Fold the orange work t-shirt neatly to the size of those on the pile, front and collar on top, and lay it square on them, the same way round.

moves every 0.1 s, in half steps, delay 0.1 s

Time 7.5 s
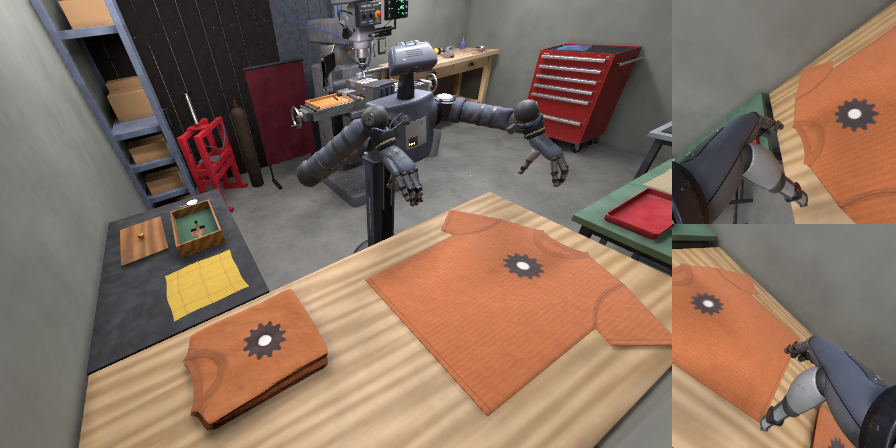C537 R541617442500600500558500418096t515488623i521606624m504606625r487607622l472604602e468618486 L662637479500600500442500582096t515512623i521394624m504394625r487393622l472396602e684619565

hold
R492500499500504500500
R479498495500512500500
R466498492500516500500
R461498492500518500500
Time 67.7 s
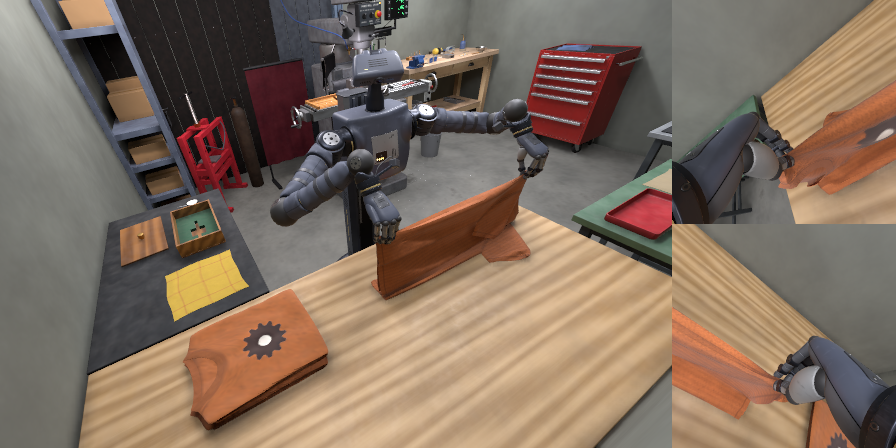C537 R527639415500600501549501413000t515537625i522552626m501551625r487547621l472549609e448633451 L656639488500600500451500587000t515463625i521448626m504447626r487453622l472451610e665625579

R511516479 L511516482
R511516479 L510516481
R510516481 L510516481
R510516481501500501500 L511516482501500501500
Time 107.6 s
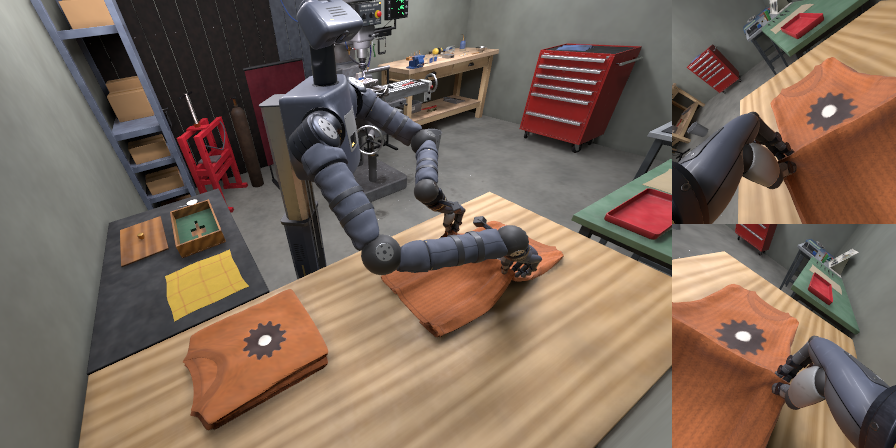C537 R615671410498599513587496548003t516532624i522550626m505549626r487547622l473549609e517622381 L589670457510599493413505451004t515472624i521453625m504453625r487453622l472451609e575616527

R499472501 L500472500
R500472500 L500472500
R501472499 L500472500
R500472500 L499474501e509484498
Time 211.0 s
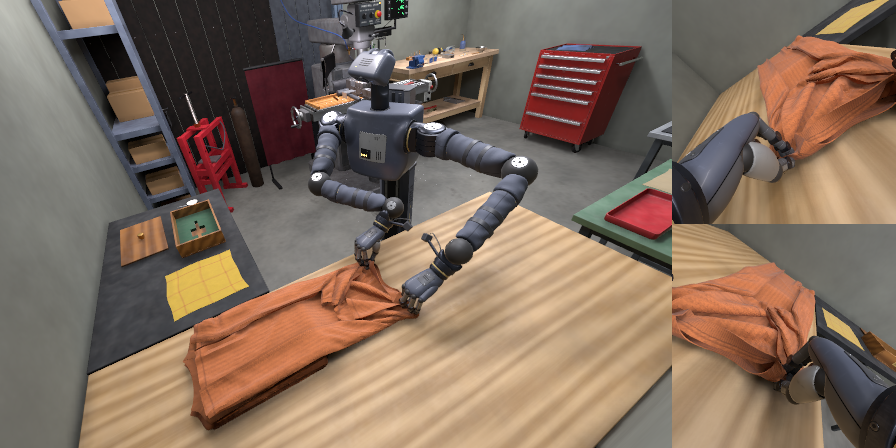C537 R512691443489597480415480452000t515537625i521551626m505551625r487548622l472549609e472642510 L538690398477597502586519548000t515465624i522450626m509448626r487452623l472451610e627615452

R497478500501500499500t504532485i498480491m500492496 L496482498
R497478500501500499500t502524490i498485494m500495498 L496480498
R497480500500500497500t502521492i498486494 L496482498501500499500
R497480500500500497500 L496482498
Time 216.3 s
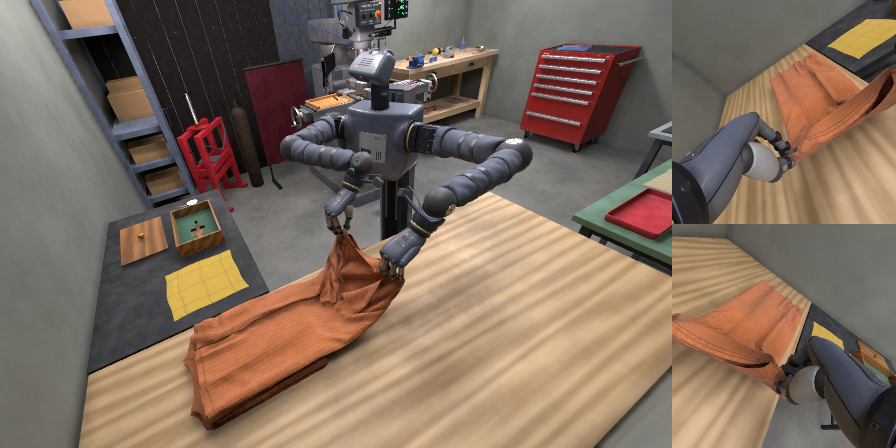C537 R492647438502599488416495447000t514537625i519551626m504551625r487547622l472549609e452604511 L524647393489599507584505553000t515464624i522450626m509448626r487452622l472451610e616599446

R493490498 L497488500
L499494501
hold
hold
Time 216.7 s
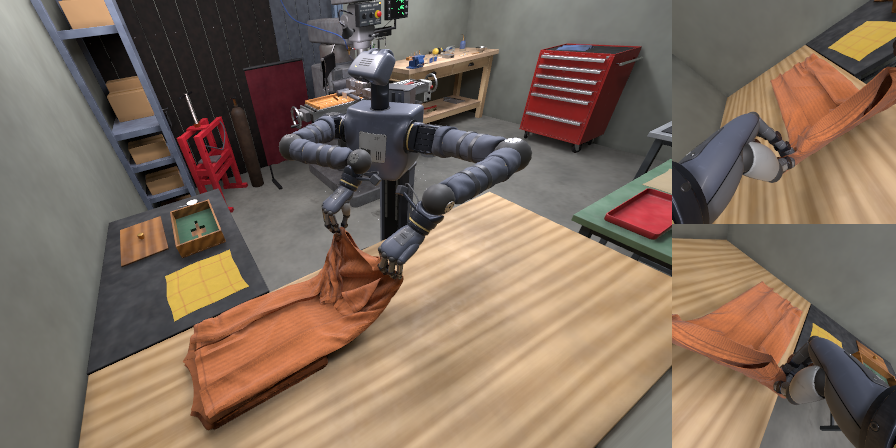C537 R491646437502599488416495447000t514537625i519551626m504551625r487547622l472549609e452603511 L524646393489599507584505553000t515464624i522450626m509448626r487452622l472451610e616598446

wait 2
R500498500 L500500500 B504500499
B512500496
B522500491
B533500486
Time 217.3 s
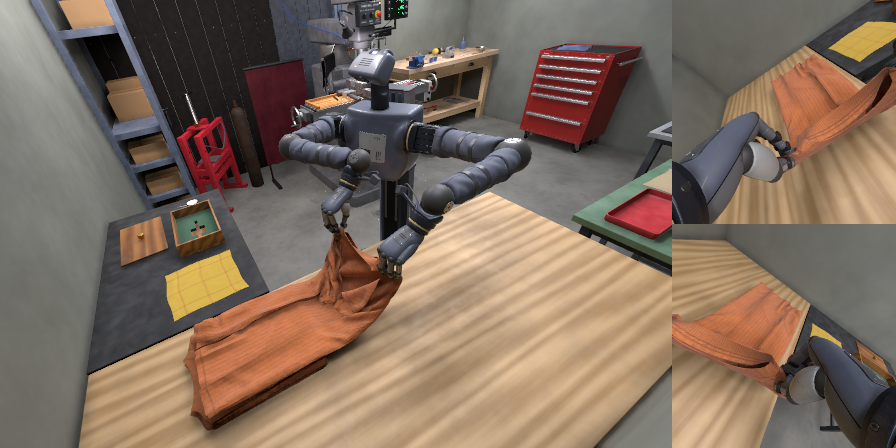C537 R490645436501599487415495447000t514536625i519551626m504551625r487547622l472549609e451603510 L522645392489599507585506553000t515464624i522450626m509448626r487452622l472451610e614598444

B543499483
B551499480
B557499479
L497500500 B561499478
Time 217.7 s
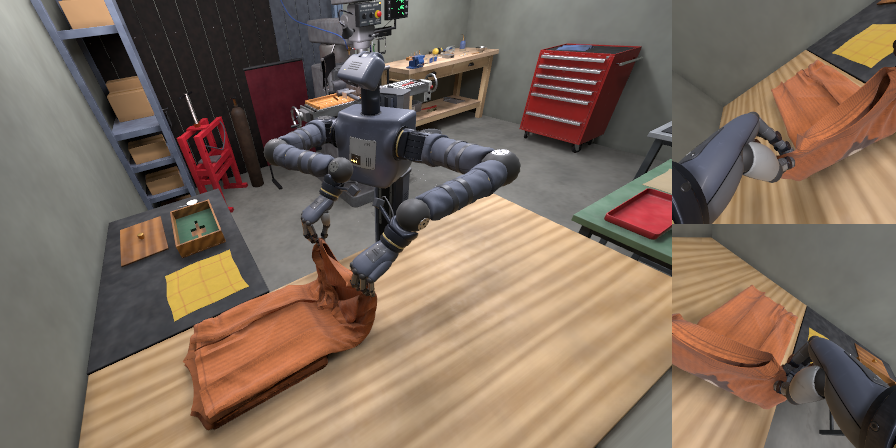C537 R473646424501599488413495451000t514536625i519551626m504551625r487547622l472549609e437603500 L503646378489599508587506549000t516464624i522450626m509448626r487452622l472451610e597598427

R499500501 B564499476
B566498475
B566498475
B563499478
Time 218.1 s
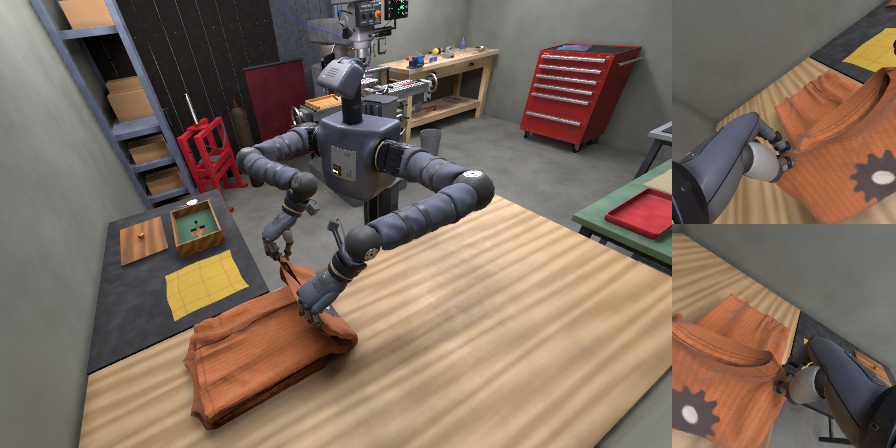C537 R446646408500599488410495458000t514536625i519551626m504551625r487547622l472549609e416603486 L472646360490599509590505542000t516464624i522450626m509448626r487452622l472451610e569598401

B559499480
R504498502 B553499480
B545499483
L503496503 B536499487
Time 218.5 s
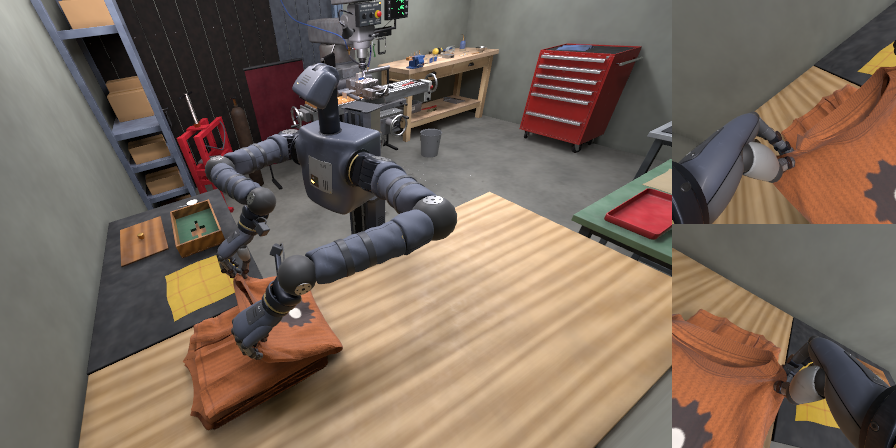C537 R416646392499599488407495464000t514536625i519551626m504551625r487547622l472549609e391603472 L439646342491599510593505536000t516464624i522450626m509448626r487452622l472451610e537598375

B527499490
B516500495
B506500499
hold
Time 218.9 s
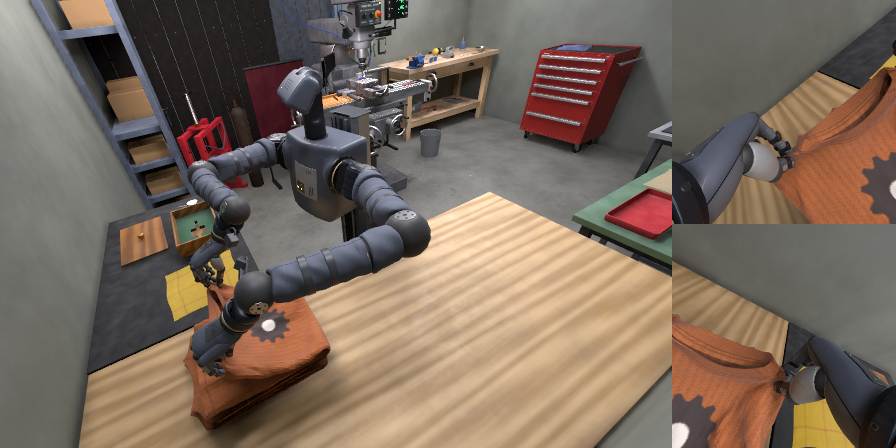C537 R406646388499599488406495467000t514536625i519551626m504551625r487547622l472549609e384603469 L427646337491599510594505533000t516464624i522450626m509448626r487452622l472451610e529598369

hold
hold
hold
hold
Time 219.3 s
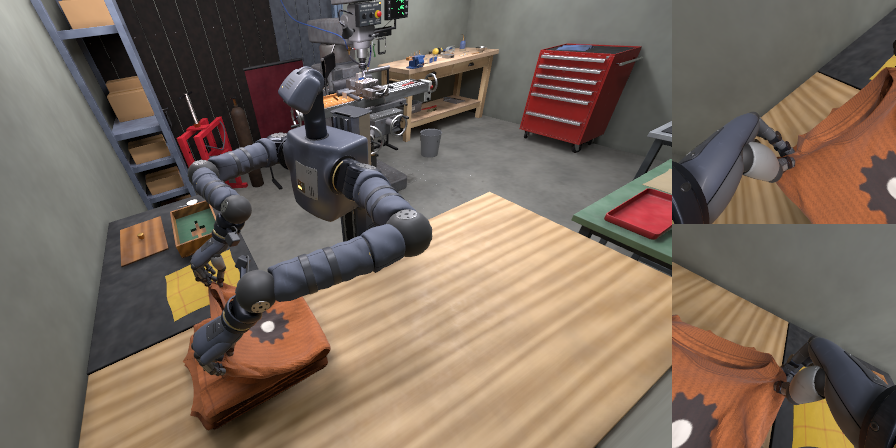C537 R406646388499599488406495467000t514536625i519551626m504551625r487547622l472549609e384603469 L428646338491599510594505533000t516464624i522450626m509448626r487452622l472451610e529598369

hold
hold
hold
hold
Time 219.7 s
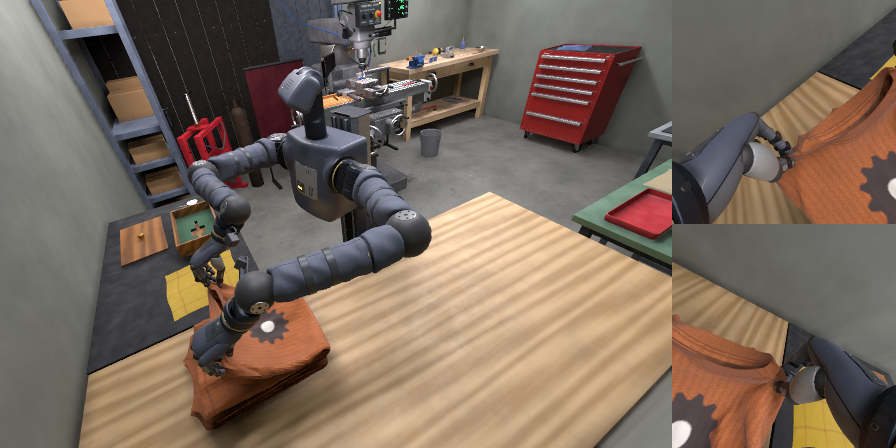C537 R406646388499599488406495467000t514536625i519551626m504551625r487547622l472549609e384603469 L428646338491599510594505533000t516464624i522450626m509448626r487452622l472451610e529598369

hold
R500500500 L500500500
R495504497500498500500 L499504499500498500500
R489508494 L496506498
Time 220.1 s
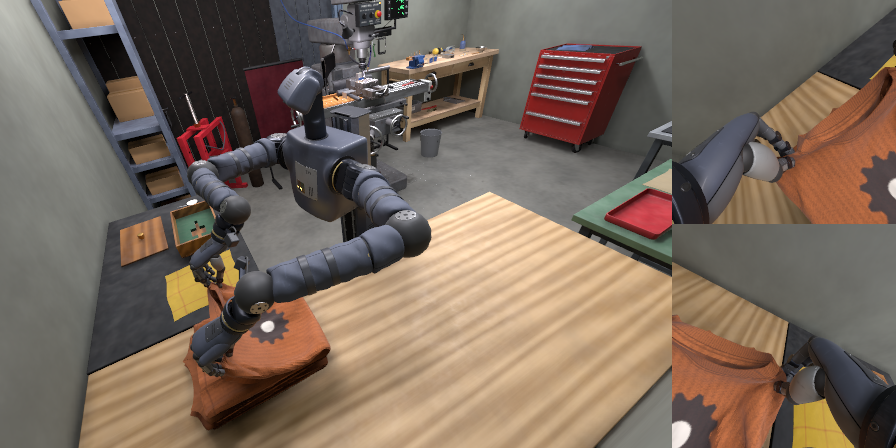C537 R406646388499599488406495466000t514536625i519551626m504551625r487547622l472549609e384603469 L428646337491599510594505534000t516464624i522450626m509448626r487452622l472451610e529598369

R485510492500498497500 L495508497500498497500
R485508492500496497500 L495510497500496497500
R485508492 L495510497501496499500
R486508494500498500500 L496508496501498499500
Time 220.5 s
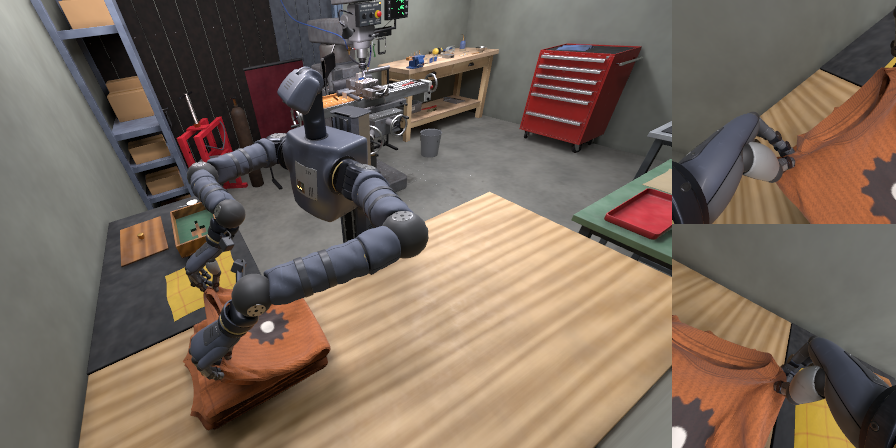C537 R403648386501599488407496464000t514536625i519551626m504551625r487547622l472549609e383605470 L426648337492599510593504536000t516464624i522450626m509448626r487452622l472451610e528598369

R488508492501496499500 L496508496500498497500
R486508491500496497500 L495510497500496497500
R485510492 L495510497
R485510492499498499500 L495508497500496500500
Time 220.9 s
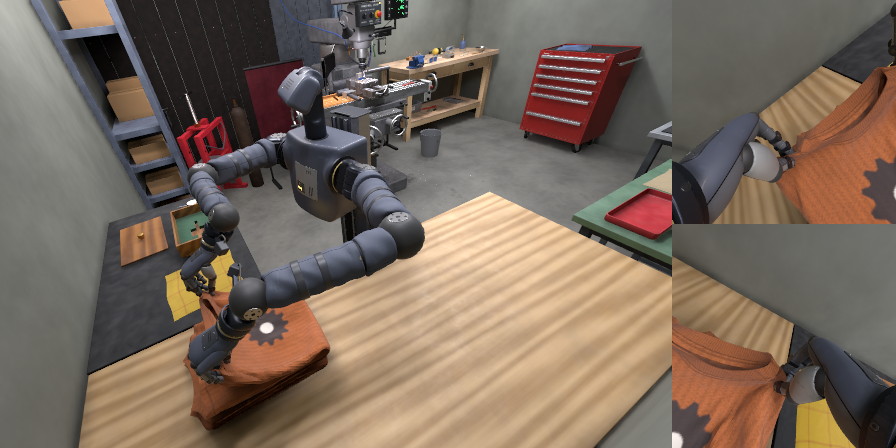C537 R400650384502599488407498462000t514536625i519551626m504551625r487547622l472549609e382606470 L425651336493599510593502538000t516464624i522450626m509448626r487452622l472451610e525599368

R488508492499496499500 L496508496500496500500
R486508494501496499500 L497508497500496497500
R485508492501496499500 L495508497
R488510492 L495508497501498499500
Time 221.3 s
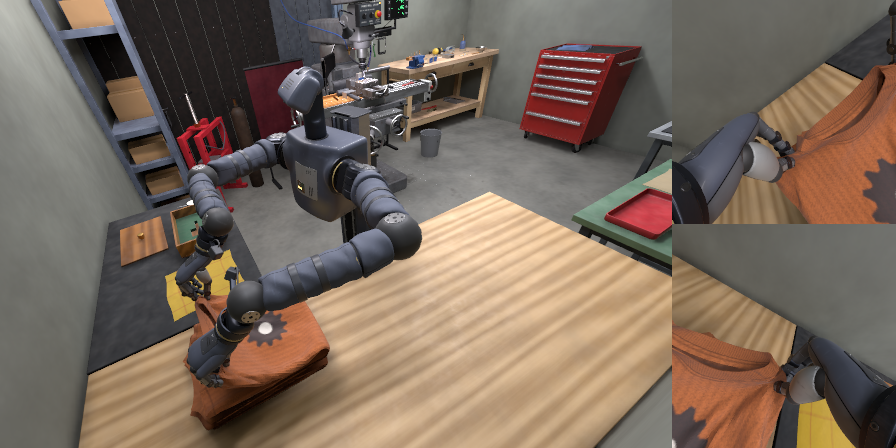C537 R397652382504599489408499460000t514536625i519551626m504551625r487547622l472549609e382607470 L425652335494599510591501540000t516464624i522450626m509448626r487452622l472451610e524599368

R488510492499498499500 L495510497501498499500
R488508492500496497500 L495508497499496499500
R488510495 L493510495500496497500
R490514495500498497500 L490512495
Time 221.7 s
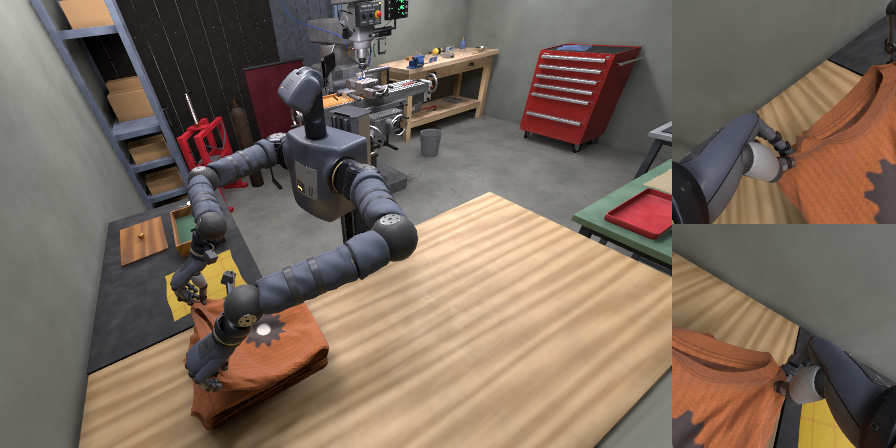C537 R394654380505599489409500458000t514536625i519551626m504551625r487547622l472549609e381609471 L423654334495599510591500542000t516464624i522450626m509448626r487452622l472451610e522599368

R490516495500496497500 L489514494500498497500
R490514495501496499500 L489516494500496497500
R492514497501498499500 L489516494503496497500
R493514495502498496500 L489514494
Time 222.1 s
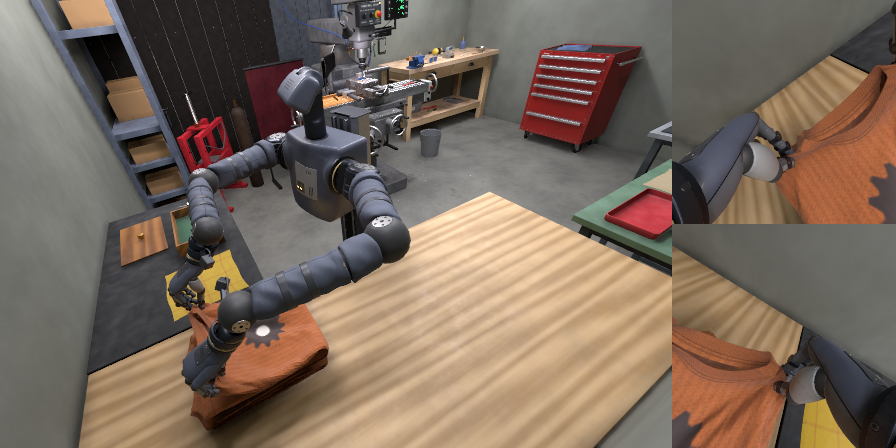C537 R392658379507599490410502456000t514536625i519551626m504551625r487547622l472549609e381611471 L421658333497599511590498544000t516464624i522450626m509448626r487452622l472451610e519600367

R493514495502496496500 L489514494500498497500
R492514497 L489514494500496497500
R489514497501498499500e500502500 L489514494500496497500
R490516495501496499500 L490514495500496497500
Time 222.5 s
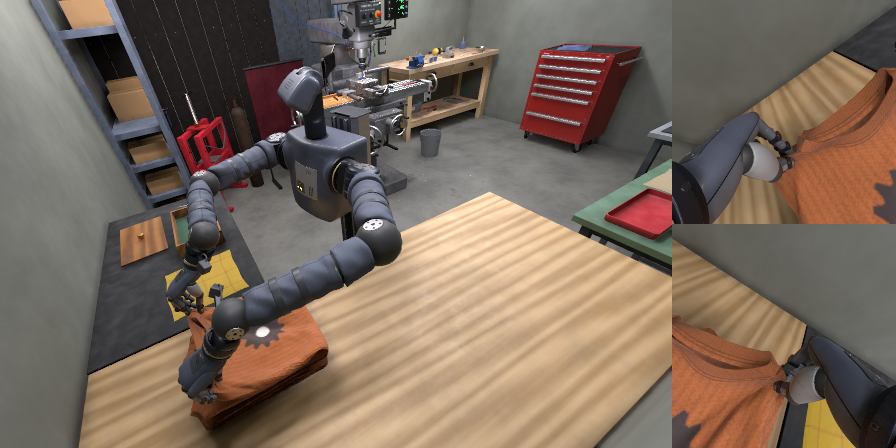C537 R391661378509599491411505454000t514536625i519551626m504551625r487547622l472549609e381613471 L419661331498599513588496546000t516464624i522450626m509448626r487452622l472451610e514601367

R493514495500496497500 L489514494
R493514495500498497500 L489516494503498497500e476498500
R490514495500498497500 L489516494502498496500e477496501
R492514497501498499500 L488512495500498497500e479502500
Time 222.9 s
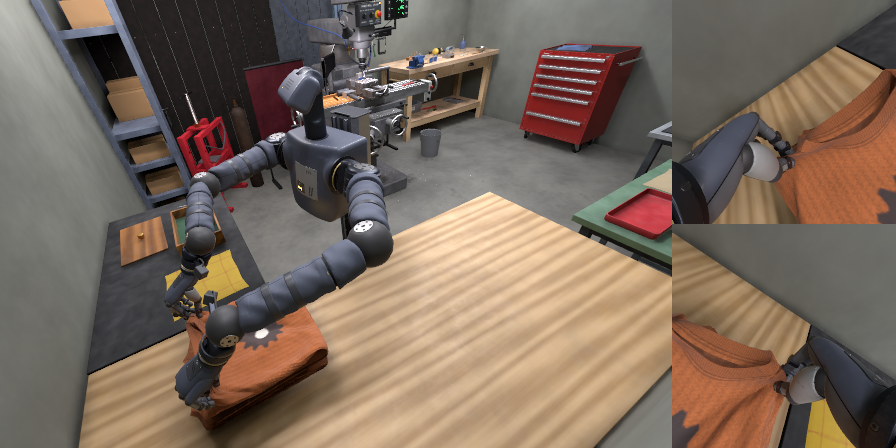C537 R389665377512599493413507452000t514536625i519551626m504551625r487547622l472549609e381615471 L416665330501599514587493548000t516464624i522450626m509448626r487452622l472451610e509601367

R494508500501498499500 L495508497
R500502500 L497502500500498500500
L500498500
hold
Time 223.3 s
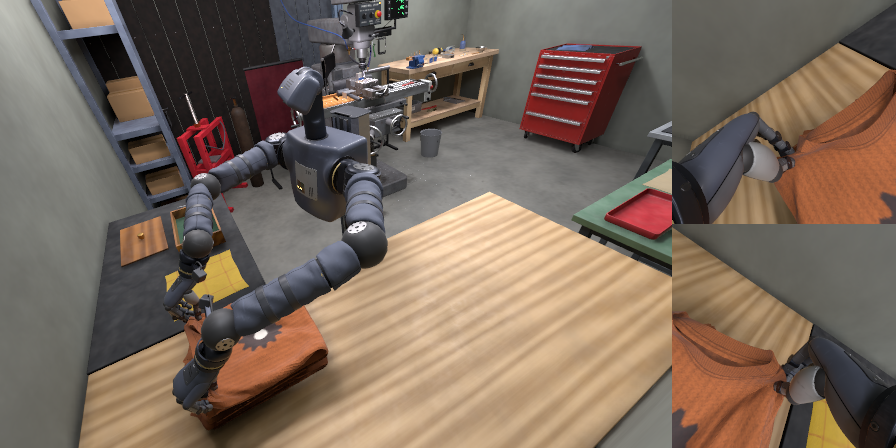C537 R388666377513599493413508451000t514536625i519551626m504551625r487547622l472549609e381615471 L415666329501599514587492549000t516464624i522450626m509448626r487452622l472451610e507601367

hold
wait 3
R500500500
R499504499502500496500 L497504500503500497500
R496510498505500493500 L496510498505500493500
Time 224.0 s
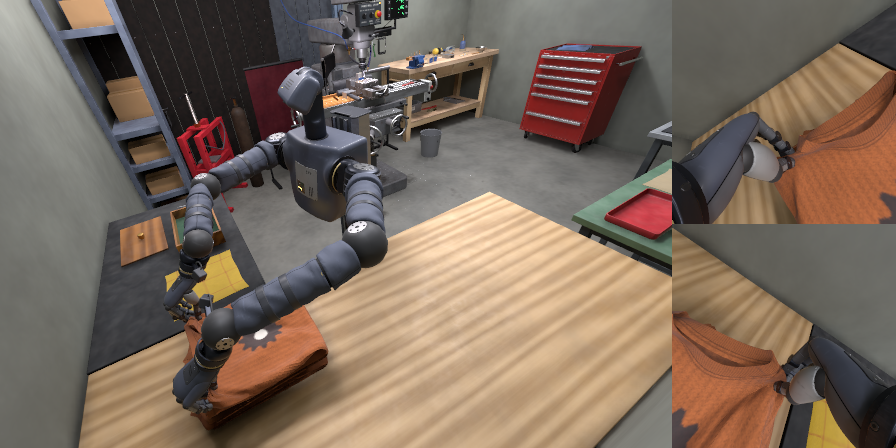C537 R388666377513599493413508451000t514536625i519551626m504551625r487547622l472549609e381615471 L415666329501599514587492549000t516464624i522450626m509448626r487452622l472451610e507601367

R495514497505500493500 L494514500505500490500
R495514497503500492500 L494514500503500492500
R496512498503500492500 L494512500505502493500
R496512498505500493500 L496510498505500493500
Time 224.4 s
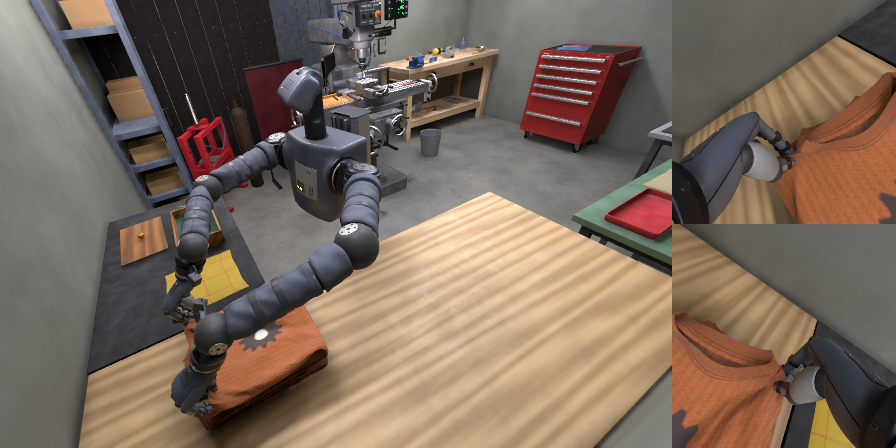C537 R387669376519598497414515451000t514536625i519551626m504551625r487547622l472549609e383617470 L414669329507598518586485549000t516464624i522450626m509448626r487452622l472451610e501603367

R496512498505500493500 L496512498503500492500
R495512497503500492500 L496514498503500492500
R495514497503500492500 L494512500505500493500
R496514498503500492500 L496512498505500493500
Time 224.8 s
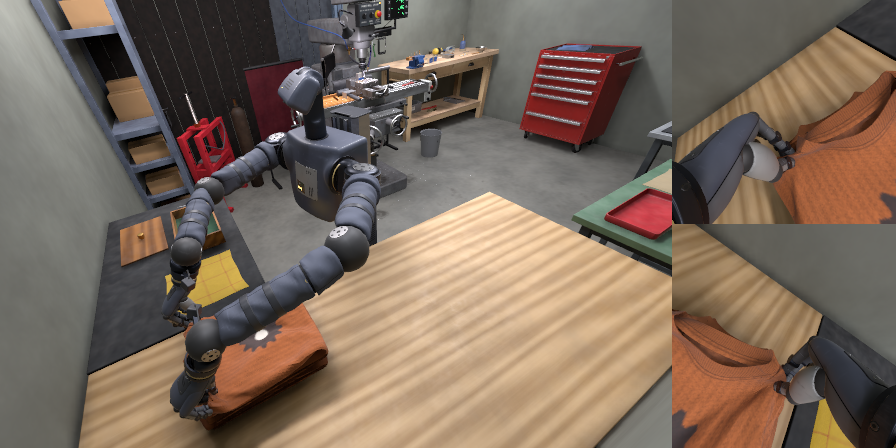C537 R387671376524597500415521452000t514536625i519551626m504551625r487547622l472549609e384619469 L414671329512597520585479548000t516464624i522450626m509448626r487452622l472451610e497604367

R497512497505500493500 L496512498505500490500
R495512497505500493500 L496512498505500490500
R496512498505500490500 L493512498503500492500
R496512498505500493500 L494512500503500495500
